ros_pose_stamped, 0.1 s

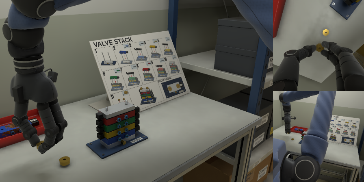R 680 77 92, 1 1 -100, -95 -32 -1, 14, tips 0 -18 176, 15 19 178, -15 18 178. Base. Camera 152 331 427, 61 -71 -36, -76 -65 0
pose: {position: {x: 0.6800, y: 0.0770, z: 0.0917}, orientation: {x: -0.812, y: 0.583, z: 0.000, w: 0.004}}
gripper: {position: 0.0142}
thumb: {thumb_x: 0.0000, thumb_y: -0.0182, thumb_z: 0.1759}
index: {index_x: 0.0152, index_y: 0.0188, index_z: 0.1780}
middle: {middle_x: -0.0152, middle_y: 0.0182, middle_z: 0.1775}
base: {forward: 0.0000, left: 0.0000, turn_left: 0.000}

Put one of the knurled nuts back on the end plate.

pose: {position: {x: 0.6736, y: 0.0529, z: 0.1219}, orientation: {x: -0.913, y: 0.407, z: -0.001, w: 0.004}}
gripper: {position: 0.0000}
thumb: {thumb_x: 0.0000, thumb_y: -0.0047, thumb_z: 0.1708}
index: {index_x: 0.0152, index_y: 0.0069, index_z: 0.1741}
middle: {middle_x: -0.0152, middle_y: 0.0088, middle_z: 0.1742}
